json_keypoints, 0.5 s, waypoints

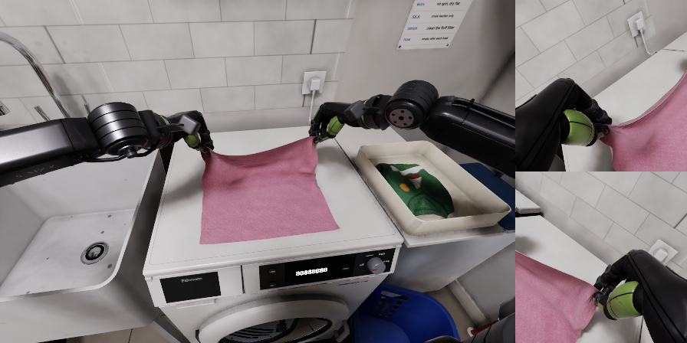R 515 -321 995, 27 24 -93, 95 9 30, 0, tips 15 44 122, 21 55 125, 4 54 124, -12 51 122, -28 53 109. L 559 -49 999, 18 -37 -91, -84 42 -33, 0, tips 10 -41 124, 21 -49 125, 4 -52 127, -13 -47 122, -28 -49 110. Base. Head -18 42. Camera 102 -28 1317, 71 -23 -67, -31 -95 0
{"right": {"points": [483.2, -350.3, 1106.9, 505.9, -322.2, 992.0, 524.9, -320.5, 997.9], "thumb": [15.1, 44.3, 122.2], "index": [20.7, 55.4, 125.0], "middle": [4.2, 53.7, 123.8], "ring": [-12.3, 50.9, 121.7], "little": [-27.8, 52.9, 108.9]}, "left": {"points": [537.3, -5.3, 1109.1, 550.3, -45.1, 996.1, 567.1, -53.5, 1002.8], "thumb": [10.3, -40.7, 124.5], "index": [20.9, -49.0, 125.2], "middle": [3.8, -51.5, 126.8], "ring": [-12.5, -47.1, 121.9], "little": [-27.9, -49.0, 109.5]}, "base": [0.0, 0.0, 0.000], "head": [-0.315, 0.732]}

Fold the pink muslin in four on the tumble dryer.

{"right": {"points": [448.4, -349.0, 1091.8, 474.1, -316.8, 978.7, 492.9, -314.9, 985.2], "thumb": [16.3, 51.4, 119.6], "index": [20.2, 48.1, 122.1], "middle": [4.3, 52.4, 123.2], "ring": [-12.3, 50.8, 121.7], "little": [-27.7, 53.1, 108.9]}, "left": {"points": [506.7, 4.1, 1093.7, 520.4, -39.7, 982.3, 537.0, -48.3, 989.5], "thumb": [16.4, -58.2, 118.4], "index": [20.6, -40.8, 122.0], "middle": [4.5, -43.7, 122.9], "ring": [-12.5, -47.0, 122.0], "little": [-27.9, -48.9, 109.5]}, "base": [0.1, 0.0, 0.000]}
